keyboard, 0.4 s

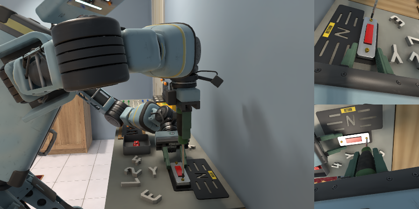R 68 219 642, 1 100 1, 20 1 -98, 29. L 56 361 746, 10 50 -86, -99 1 -11, 42. Base. Camera 381, 0 22 98, 100 1 0

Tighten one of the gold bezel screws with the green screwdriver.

R> f11 w1 q8 x29 L> x12
